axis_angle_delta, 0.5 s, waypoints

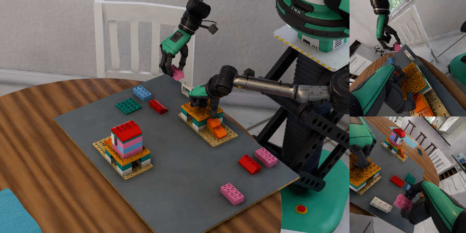R 433 -223 97, 0 0 -100, 100 1 0, 26, tips 15 27 124, 23 68 125, 6 68 125, -10 40 59, -21 40 53. L 464 -13 63, 0 -1 -100, 6 100 -1, 20, tips 17 -23 107, 17 -70 108, 6 -45 63, -10 -43 56, -22 -42 51. Base. Camera 1376 1079 1162, -46 -64 -62, -81 58 1

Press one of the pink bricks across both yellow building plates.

right position: 0.0 0.0 0.0; rotation: 0.25 0.95 -0.20 0.1; gripper: 1.2; thumb: 0.0 1.0 -0.3; index: 0.0 -0.5 -0.2; middle: 0.0 -0.6 -0.2; ring: 0.0 0.1 -0.2; little: 0.0 0.1 -0.1
left position: 0.0 0.1 -0.4; rotation: 0.01 0.11 0.99 0.1; gripper: 0.5; thumb: 0.1 -0.9 -0.2; index: 0.1 0.8 -0.3; middle: 0.0 0.0 0.0; ring: 0.0 0.0 0.0; little: 0.1 0.0 0.0
base: 0.0 0.0 0.0
